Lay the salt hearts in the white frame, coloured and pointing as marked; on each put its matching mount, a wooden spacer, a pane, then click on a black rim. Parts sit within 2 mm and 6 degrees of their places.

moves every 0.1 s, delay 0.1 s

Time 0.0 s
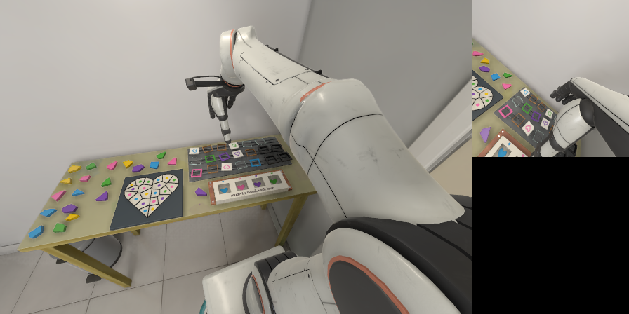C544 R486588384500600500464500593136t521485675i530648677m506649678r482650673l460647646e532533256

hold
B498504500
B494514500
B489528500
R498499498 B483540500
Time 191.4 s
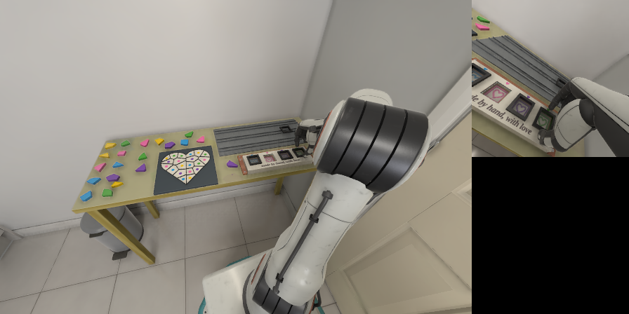C544 R576636403496600500476499597035t521527677i522605678m509562604r486556590l470555581e540537290

Rt500505500i500496500r500501503l500501503
R499500499501500499500i500491500
R498500499501500497500t500505500i500497500
Rt500504500i500497500
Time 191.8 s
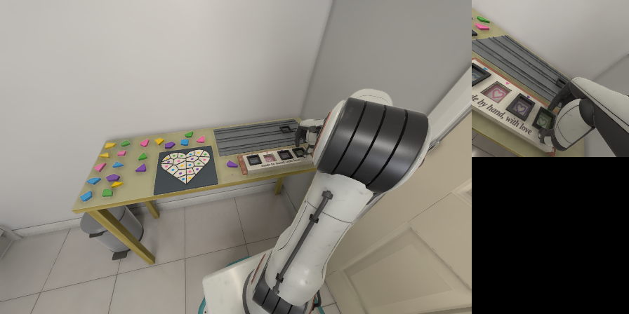C544 R576636403497600500476499597029t522531677i522601678m509562605r486557593l470555584e540537290

R499500500500500498500t500504500i500497500
R500502499i500498500
R499504499t501513497i501487497m500500497r500500497l501500498
R500507499t502524494i503477494m500499495r500500496l501501496
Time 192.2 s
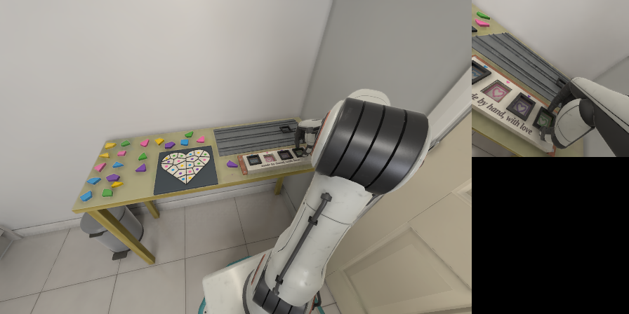C544 R575637403500600501476499597024t522535677i522598678m509562605r486557594l470556584e539536289

R500511499t502526493i503475493r500500496
R500515499500500500500t502521494i503479494m500500495r500500496l501501496
R499518499t501518495i502482495m500500495r500500496l501501497
R499519499t501515496i502485496m500500496r500500496l500501497
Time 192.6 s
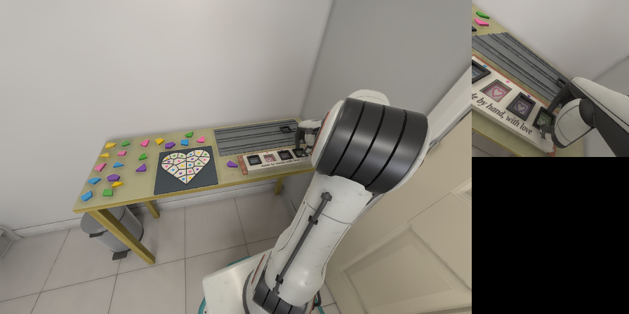C544 R576637404500600501476499597017t522539676i523594677m509561600r486557589l470557580e539536290

R499514498t501513497i501487497m500500496r499501496l500501497
R499505498i501488497m500500496r499501496l500501497
R500500498t501512498m500500496r500501496l500501497
R500500499i501489498m500501497r500501497l500501497
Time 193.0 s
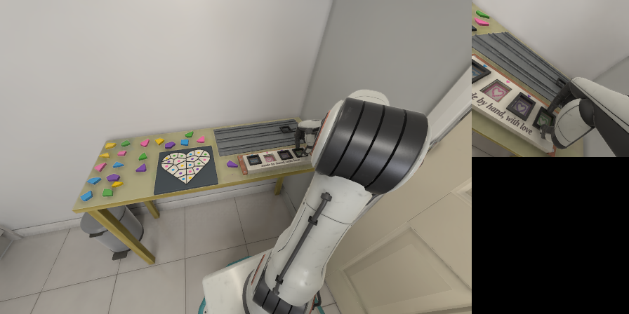C544 R575637404500600501476499597017t522539675i522594677m509561593r486558584l470558575e539536289

Rt500510498i501490498m500502498r500502498
Rt500507498i501492498m500502498r499502498
Rt500504499i500496499m500502498
R500500499t500503499i500497499m500501500r500501500l500500501
Rt500497500i500503500m500499507r500499502l502497503
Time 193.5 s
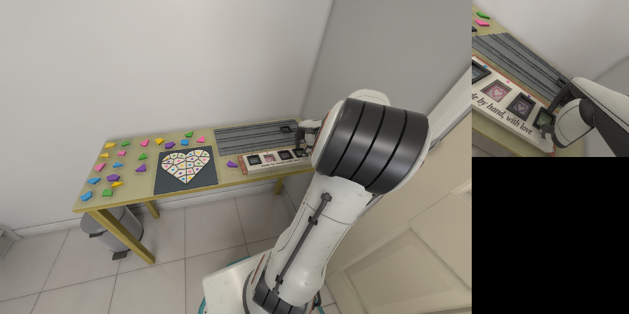C544 R575637403500600501476499597019t522539676i522594677m509564589r486560580l469559572e539536289

Rt500490501i500509501m500498512r500497509l502496507
R500501499t499488501i499511501m499501509r500497512l501497510
R499503499t499489501i499509501m499500507
R499503500t500496500i500503500m500499505r500501504
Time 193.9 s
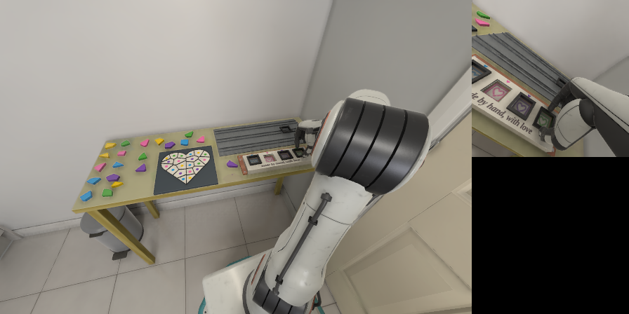C544 R575637403500600501476499597031t521531676i522603678m509563600r486557589l470555580e539536289

R500502500m500499504r500500502l500500502
R500501499
hold
hold
Rt500503500i499497500
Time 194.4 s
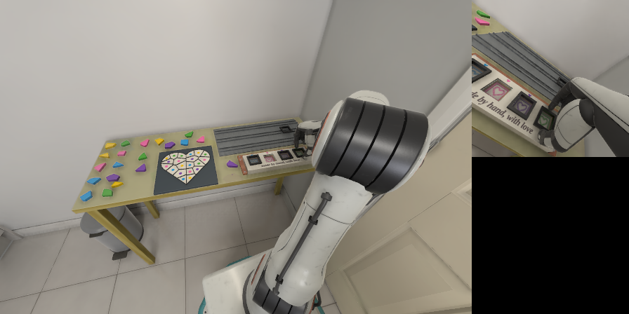C544 R575638403500600501476499597036t521527676i522606678m509562605r486557594l469555585e539536289

Rt500508500i500492500
Rt500512500i500488500
Rt500499500i500487500
Rt500502499i500497499r500500499l501501499
Rt501506499i501495498m500500497r500501496l501501497
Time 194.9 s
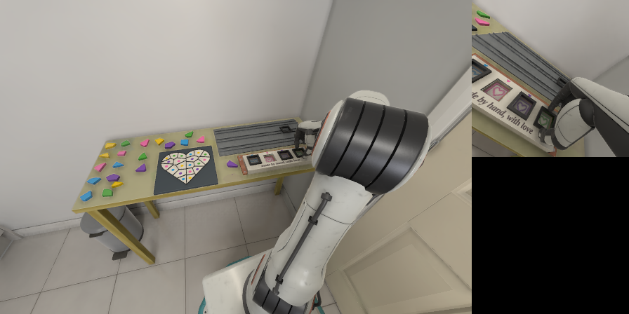C544 R575638403500600501476499597030t521530677i521601679m509562605r486557594l469555585e539536289

Rt501509499i501497499m500500495r500500496l501500496
Rt501511499i501494499r500500496l500500496
Rt500509499m500500495r500500496l500501497
R499500500i500493499m500500496l500501497
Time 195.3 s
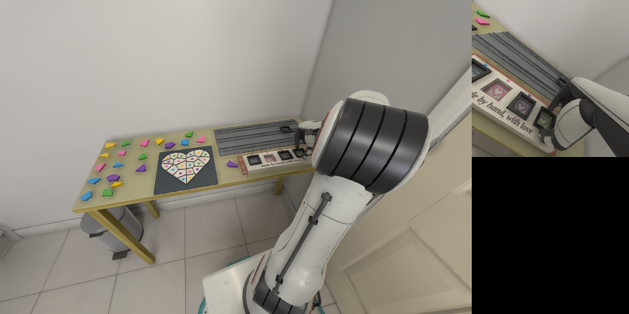C544 R576638403500600501476499597030t522530677i522601678m509562601r486557589l470556581e539536289

R499498500m500500497r500501497l500501498
hold
hold
hold
